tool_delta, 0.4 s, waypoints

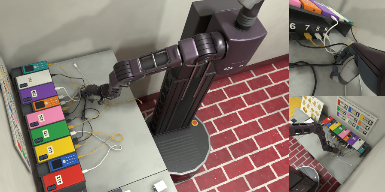R -118 1425 847, -28 95 -11, -79 -17 59, 6, tips 15 26 90, 15 53 92, 6 37 62, -8 34 55, -18 33 50. Base. Camera 1450, 11 84 53, 99 -12 0

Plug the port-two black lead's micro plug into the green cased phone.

R497503500500500500501t500500500i500500500m500500500r500500500l500500500 B500500500
